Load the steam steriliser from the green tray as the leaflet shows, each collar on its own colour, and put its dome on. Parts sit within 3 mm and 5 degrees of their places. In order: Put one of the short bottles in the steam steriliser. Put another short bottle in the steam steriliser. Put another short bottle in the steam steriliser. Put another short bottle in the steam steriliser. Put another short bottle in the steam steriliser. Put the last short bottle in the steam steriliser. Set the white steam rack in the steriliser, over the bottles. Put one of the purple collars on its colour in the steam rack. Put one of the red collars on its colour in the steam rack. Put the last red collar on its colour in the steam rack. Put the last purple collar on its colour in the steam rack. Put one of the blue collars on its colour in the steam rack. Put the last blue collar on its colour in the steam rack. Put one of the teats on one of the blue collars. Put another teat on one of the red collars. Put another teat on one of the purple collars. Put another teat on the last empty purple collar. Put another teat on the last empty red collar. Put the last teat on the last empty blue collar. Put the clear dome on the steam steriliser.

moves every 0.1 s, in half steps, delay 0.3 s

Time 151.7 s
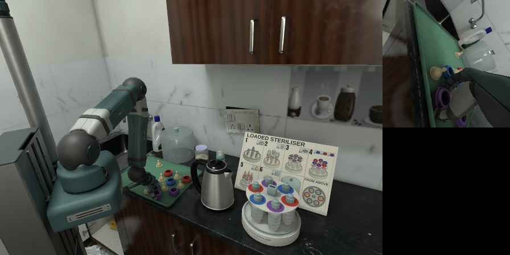C522 R447682479528596501498500600050t513514624i523579625m506580625e444544470

R499500497
R501488498t502510499i500494499m500494499
R501474498
R501456498
R504440501
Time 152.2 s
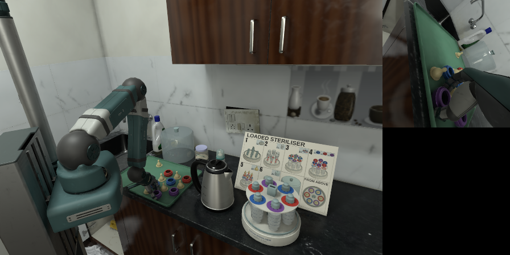C522 R447681479527596501498500600048t514516624i524579625m506579625e444544470

R515424505500504500500
R530414505500508500500
R545410504500512500500
R556410501500516500500t500510499
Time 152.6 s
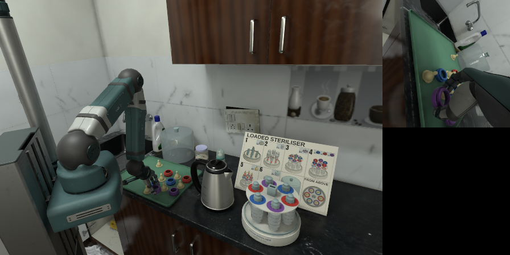C522 R448669479528596500499500600048t515516624i524578625m506579625e443530464

R566412496500518500500
R574416493500520500500
R579420484498522499500
R583426477498522499500
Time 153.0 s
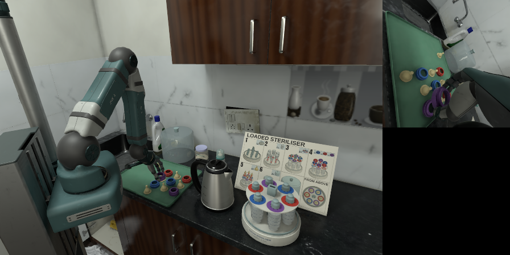C522 R459650480527596498510500600048t515516624i524578625m506579625e444511448

R585432471500524500500
R589438466500526500500
R591444458500526500500t499511499
R593450453498526499500
